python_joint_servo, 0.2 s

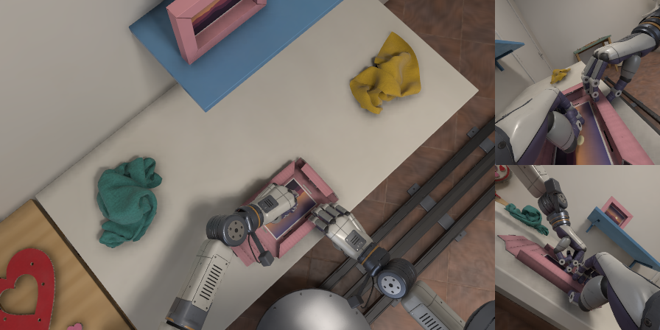R joints -46 4 4 126 48 -6 -44, 353 -226 810, 62 4 -78, 78 5 63, 20, tips 15 28 124, 21 63 125, 4 64 125, -12 66 121, -27 68 109. L joints 51 5 -84 68 106 -38 -50, 421 -207 794, -24 -34 -91, -5 94 -34, 0, tips 21 -44 80, 18 -42 122, 6 -44 74, -10 -40 66, -23 -39 60. Torso joints 721. Base. Camera 389 -26 1816, 18 -16 -97, -67 -75 0
right.servo_j([-0.799, 0.066, 0.064, 2.198, 0.834, -0.113, -0.760])
right.gripper.move(0.020)
right.move_thumb(0.015, 0.028, 0.124)
right.move_index(0.021, 0.063, 0.125)
right.move_middle(0.004, 0.064, 0.125)
right.move_ring(-0.012, 0.066, 0.121)
right.move_little(-0.027, 0.068, 0.109)
left.servo_j([0.885, 0.081, -1.460, 1.193, 1.843, -0.669, -0.880])
left.gripper.move(0.000)
left.move_thumb(0.021, -0.044, 0.080)
left.move_index(0.018, -0.042, 0.122)
left.move_middle(0.006, -0.044, 0.074)
left.move_ring(-0.010, -0.040, 0.066)
left.move_little(-0.023, -0.039, 0.060)
torso.move(0.721)
base.move(0.000, 0.000, 0.000)

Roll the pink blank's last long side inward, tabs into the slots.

right.servo_j([-0.770, -0.023, 0.122, 2.217, 0.810, -0.254, -0.775])
right.gripper.move(0.018)
right.move_index(0.022, 0.066, 0.126)
right.move_middle(0.004, 0.057, 0.123)
left.servo_j([0.876, 0.075, -1.463, 1.172, 1.843, -0.674, -0.893])
left.move_index(0.018, -0.039, 0.120)
left.move_little(-0.022, -0.039, 0.061)
torso.move(0.719)
